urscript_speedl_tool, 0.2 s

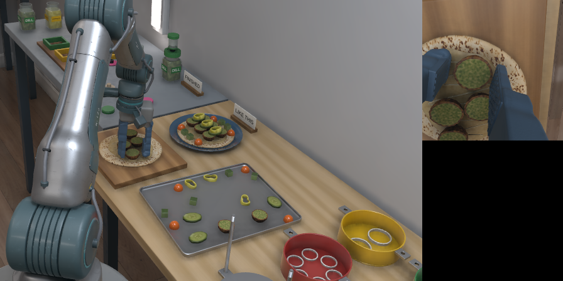R -159 819 1261, -9 100 -2, -98 -9 -20, 46. Base. Camera 868, 5 52 85, 100 -9 0

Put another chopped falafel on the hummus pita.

speedl(in_tool([0.006, 0.002, -0.102, -0.01, -0.02, 0.04]), a=5)
rq_move(125)
set_base([0.000, 0.000, 0.00])
